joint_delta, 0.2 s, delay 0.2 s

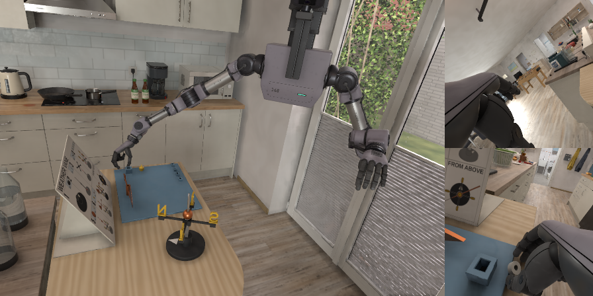R joints 1 52 38 97 -27 -11, 329 -748 19, 29 27 -92, 63 -78 -3, 31, tips 16 24 124, 23 70 125, 5 70 125, -11 40 66, -27 38 60. L joints -8 32 133 20 -50 15, 499 313 332, 54 -9 -84, -82 16 -54, 96, tips 15 12 123, 26 -105 124, 5 -106 125, -16 -106 122, -40 -102 103. Torso joints 670. Base. Camera 1372 87 765, -87 -25 -42, -33 94 11

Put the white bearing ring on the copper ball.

R498498503496504504484t499508499i500491500m500491500r500500500l500500500 L500502500500500501500
